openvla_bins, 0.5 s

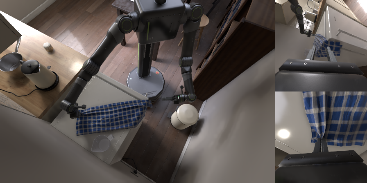R -453 174 1104, -1 40 92, 24 89 -38, 3. L 202 58 1120, -99 5 14, 14 14 98, 37. Camera 1103, 1 -40 -92

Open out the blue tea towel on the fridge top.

131 117 107 128 128 128 0 128 128 128 128 128 128 86
